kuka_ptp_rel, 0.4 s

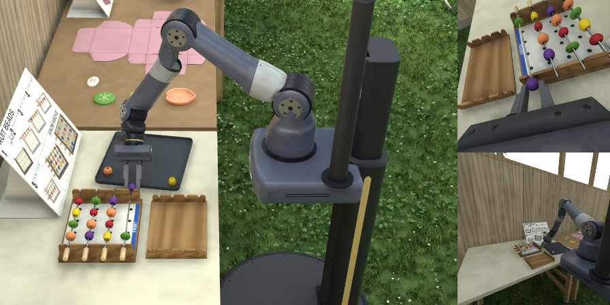R joints 14 67 80 52 60 -142, 529 37 54, 0 70 -71, 100 -1 0, 23. Torso joints 590. Base. Camera 316 1633 1376, -4 -80 -60, -100 3 2

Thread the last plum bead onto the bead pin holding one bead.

PTP_REL {A1 -2.11, A2 -5.09, A3 2.91, A4 -2.82, A5 -2.96, A6 4.32}
GRIP(0.0)
